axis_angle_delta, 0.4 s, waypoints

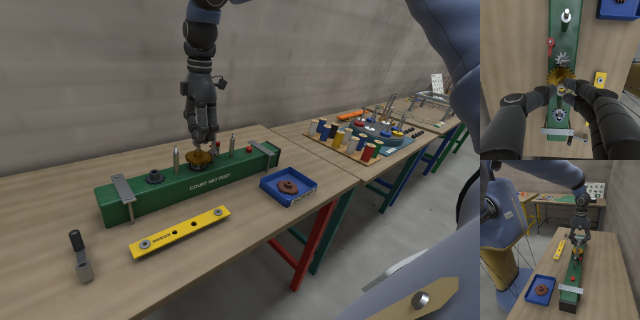R 681 -125 183, 0 0 -100, -100 -2 0, 9, tips 0 -16 176, 15 15 178, -15 16 177. Camera 152 163 472, 65 -56 -51, -60 -79 11

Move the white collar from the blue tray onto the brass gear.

position: 0.1 0.1 -1.1; rotation: -0.38 0.92 0.01 0.7; gripper: 0.0; thumb: 0.0 0.5 -0.1; index: 0.0 -0.5 -0.2; middle: 0.0 -0.3 -0.1
